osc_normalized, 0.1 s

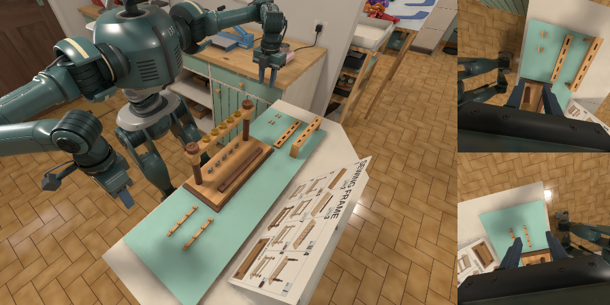R 373 -370 242, 0 0 -100, -100 0 0, 48. L 378 268 251, 1 0 -100, 100 0 1, 36. Base. Camera 762 -433 712, -43 52 -74, 78 62 -2

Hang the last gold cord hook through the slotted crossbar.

[0.000, 0.000, 0.000, 0.000, 0.000, 0.000, 0.12, -0.003, 0.144, -0.012, 0.000, 0.000, 0.000, 0.35, 0.000, 0.000, 0.000]
